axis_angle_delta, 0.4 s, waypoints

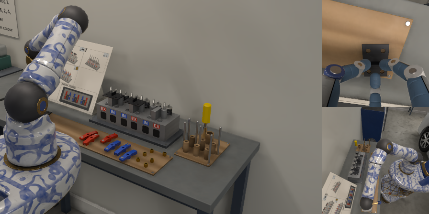R 410 360 39, 0 0 -100, 32 95 0, 17, tips 0 -17 147, 14 8 147, -14 8 147. Base. Camera -567 -798 737, 78 46 -43, 52 -85 4

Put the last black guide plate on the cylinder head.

position: -0.1 0.0 -2.0; rotation: 0.75 -0.22 0.63 0.1; gripper: 1.8; thumb: 0.0 0.0 0.0; index: 0.0 0.0 0.0; middle: 0.0 0.0 0.0
base: 0.0 0.0 0.0
